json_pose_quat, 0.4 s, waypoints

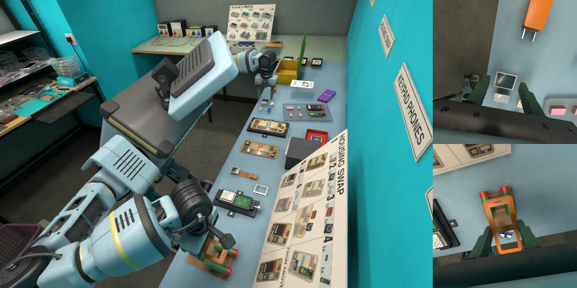R 417 -324 88, 1 -1 -100, -1 -100 1, 49. L 360 557 32, 0 1 -100, 100 -1 0, 57. Base. Camera 597 -514 672, -36 65 -67, 91 40 -10
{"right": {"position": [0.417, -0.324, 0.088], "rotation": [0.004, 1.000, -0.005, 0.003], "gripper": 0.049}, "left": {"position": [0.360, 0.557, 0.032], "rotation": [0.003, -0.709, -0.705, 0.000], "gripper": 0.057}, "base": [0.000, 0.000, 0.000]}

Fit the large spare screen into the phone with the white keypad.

{"right": {"rotation": [0.000, 1.000, -0.001, 0.000], "gripper": 0.039}, "left": {"position": [0.361, 0.556, 0.014]}, "base": [0.001, 0.000, 0.000]}
